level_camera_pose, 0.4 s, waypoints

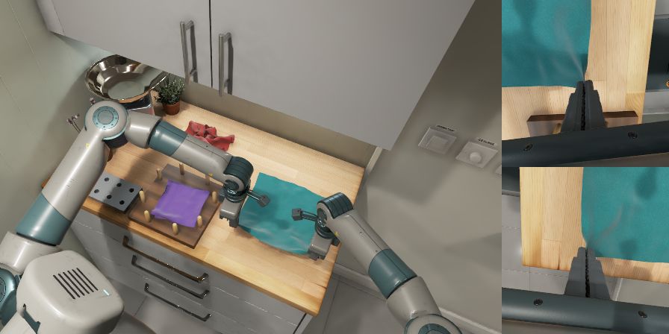R 251 1021 464, 0 100 1, 41 -1 91, 2. L 12 1025 565, 0 100 1, -32 1 -95, 2. Base. Camera 1092, 5 79 61, 100 -6 0
R563755366500600501541499591002 L503756391500600501468501405002 B500500500

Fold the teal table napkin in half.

R554746349500600500541500591003 L495746375500600501463501407003
